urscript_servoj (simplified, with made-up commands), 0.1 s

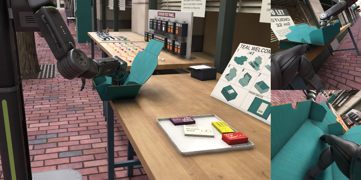R joints 21 27 -53 92 57 -54 -43, 400 -25 798, 2 2 -100, 16 99 2, 81, tips 13 -32 88, 17 110 90, 4 110 91, -11 111 87, -26 106 69. L joints -12 57 -48 91 10 30 35, 294 205 776, 20 -55 -81, -69 51 -51, 81, tips 13 31 89, 18 -110 90, 3 -110 91, -11 -111 87, -26 -106 69. Torso joints 823. Base. Camera 156 -1387 1236, 24 93 -29, 97 -25 1
right: servoj([0.3632, 0.4665, -0.9263, 1.6068, 1.0035, -0.9378, -0.7567])
right: rq_move(0)
right: set_thumb([0.013, -0.032, 0.088])
right: set_index([0.017, 0.110, 0.090])
right: set_middle([0.004, 0.110, 0.091])
right: set_ring([-0.011, 0.111, 0.087])
right: set_little([-0.026, 0.106, 0.069])
left: servoj([-0.2082, 0.9974, -0.8414, 1.5893, 0.1701, 0.5230, 0.6180])
left: rq_move(0)
left: set_thumb([0.013, 0.031, 0.089])
left: set_index([0.018, -0.110, 0.090])
left: set_middle([0.003, -0.110, 0.091])
left: set_ring([-0.011, -0.111, 0.087])
left: set_little([-0.026, -0.106, 0.069])
set_torso([0.823])
set_base([0.000, 0.000, 0.0000])

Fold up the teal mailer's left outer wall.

right: servoj([0.3654, 0.4578, -0.9345, 1.5821, 0.9936, -0.9439, -0.7549])
right: set_thumb([0.014, -0.025, 0.094])
right: set_middle([0.004, 0.091, 0.098])
right: set_ring([-0.010, 0.111, 0.088])
right: set_little([-0.026, 0.105, 0.069])
left: servoj([0.0328, 1.1187, -1.0418, 1.6366, -0.0286, 0.5015, 0.7934])
left: set_thumb([0.012, 0.031, 0.089])
left: set_index([0.018, -0.110, 0.089])
left: set_middle([0.003, -0.111, 0.091])
left: set_little([-0.026, -0.105, 0.069])
set_base([0.000, 0.000, -0.0001])
